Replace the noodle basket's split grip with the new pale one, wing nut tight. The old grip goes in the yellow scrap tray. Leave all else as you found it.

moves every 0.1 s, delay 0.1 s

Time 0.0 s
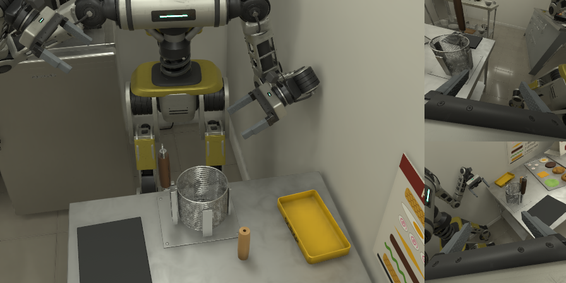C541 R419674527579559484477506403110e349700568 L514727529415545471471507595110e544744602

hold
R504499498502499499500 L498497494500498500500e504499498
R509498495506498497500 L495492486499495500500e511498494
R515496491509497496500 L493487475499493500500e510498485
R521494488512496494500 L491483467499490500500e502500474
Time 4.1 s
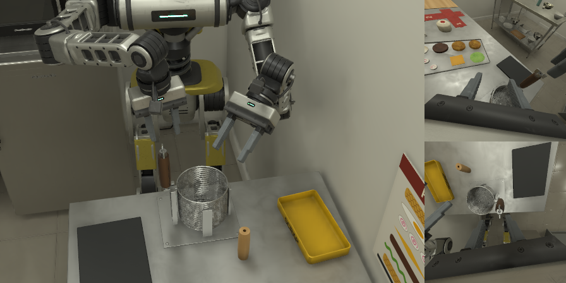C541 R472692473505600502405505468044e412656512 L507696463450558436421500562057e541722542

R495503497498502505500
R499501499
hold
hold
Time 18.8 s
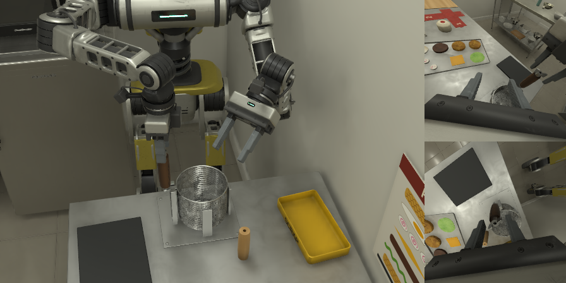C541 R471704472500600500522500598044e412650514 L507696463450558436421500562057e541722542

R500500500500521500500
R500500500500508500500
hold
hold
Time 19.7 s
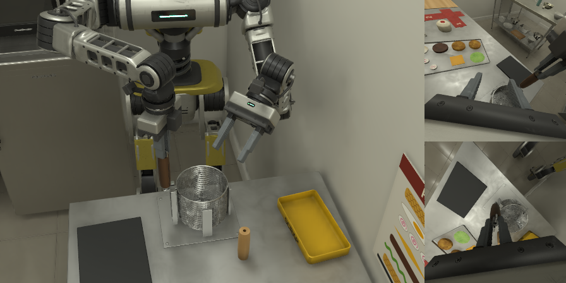C541 R471703472500600500540500592014e412650514 L507696463450558436421500562057e541722542

R500500501500470500500
R500500501501450500500
R500500500501442500500
R500500500500440500500
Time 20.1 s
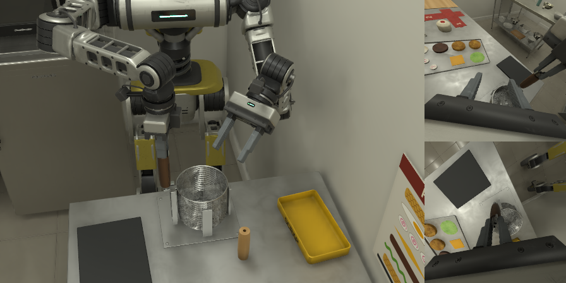C541 R471703472500600500490500599014e412652513 L507696463450558436421500562057e541722542

R500500500500440500500
R500500500500440500500
R500500500500440500500
R500500501500440500500
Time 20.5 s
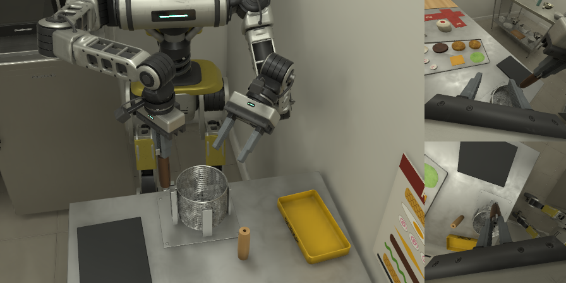C541 R471703472500600500416500554014e412654513 L507696463450558436421500562057e541722542

R500500500500440500500
R500500500500440500500
R501500500500440500500
R500500500500440500500
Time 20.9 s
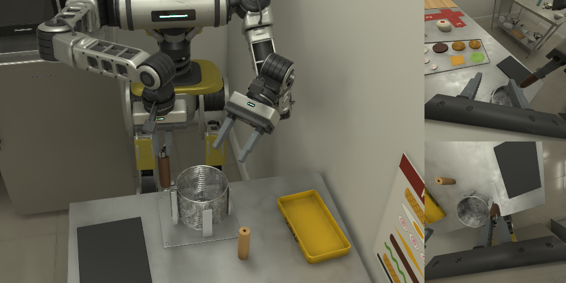C541 R471703472500600500405500468014e412656512 L507696463450558436421500562057e541722542

R500501500500440500500
R500501500500440500500
R501500500500440500500
R501500501500440500500
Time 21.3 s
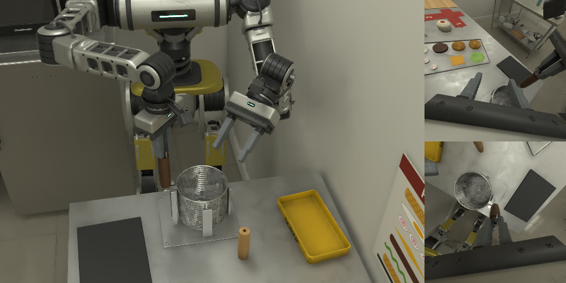C541 R471703472500600500466500406014e412657512 L507696463450558436421500562057e541722542

R501500501500440500500
R500501501500440500500
R500501500500440500500
R501501500501440500500
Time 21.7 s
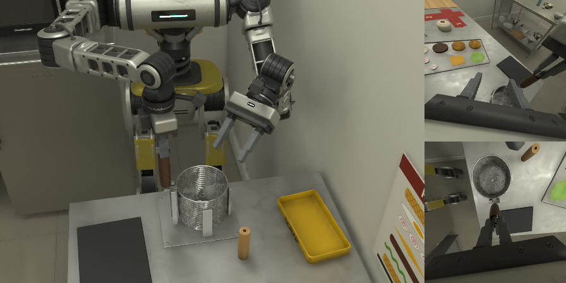C541 R471703472500600499552499415014e411659512 L507696463450558436421500562057e541722542

R501500500500440500500
R501500501500439500500
R500500501500440500500
R500500500500440500500
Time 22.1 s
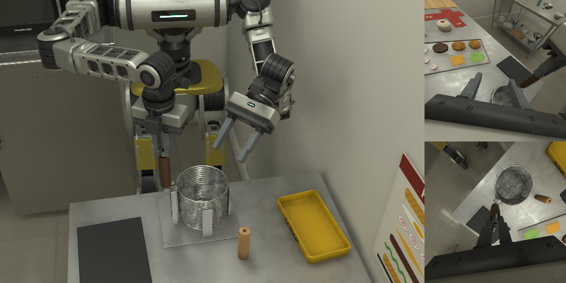C541 R471703472500600499599500488014e411660511 L507696463450558436421500562057e541722542

R500500500500440500500
R500500500500444500500
R500500500500456500500
R500500500500470500530
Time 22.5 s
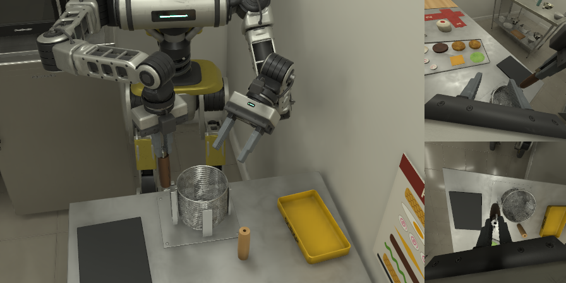C541 R471703472501600500575500566014e411661511 L507696463450558436421500562057e541722542

R500500500500485500500
hold
hold
R500500500500508500500
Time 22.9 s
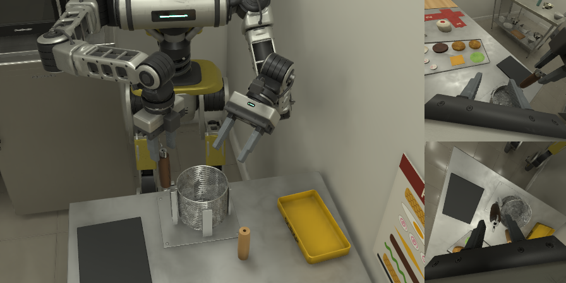C541 R471703472501600500561500579044e411661511 L507696463450558436421500562057e541722542

R500500500500530500500e499495501
R500500500500550500500
R500500500500559500500
R500500500501560500500
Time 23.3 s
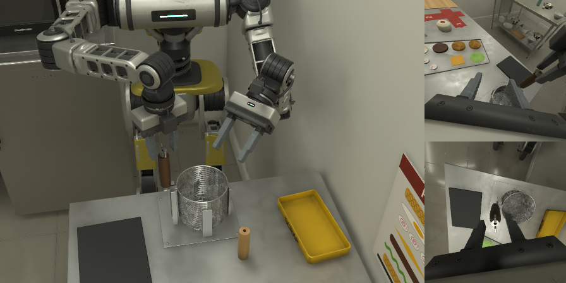C541 R471703472500600499592500539044e411659511 L507696463450558436421500562057e541722542

R500500500500560500500
R500500500500560500500
R500500500500560500500
R500500500500560500500
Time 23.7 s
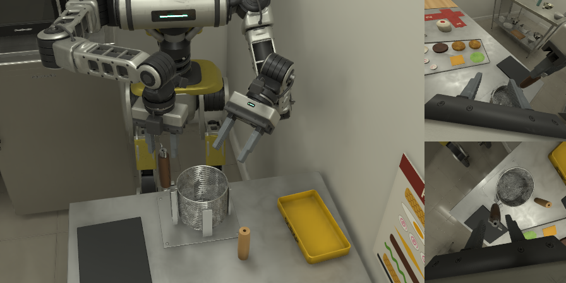C541 R471703472500600500588500452044e412659512 L507696463450558436421500562057e541722542

R500500500500560500500
R500500500500560499500
R500500500500560500500
R499500500500560500500
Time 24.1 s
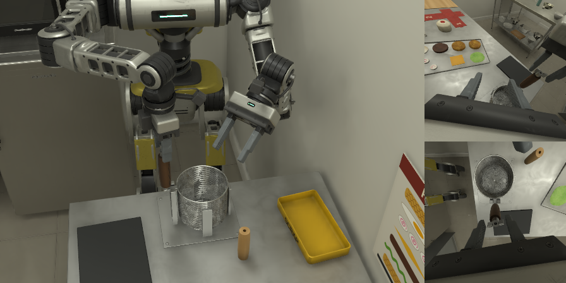C541 R471703472500600500517500401044e412658512 L507696463450558436421500562057e541722542

R500500500500560500500
R500500500500560500500
R500501500500559500500
R500501500500559500500e499493502
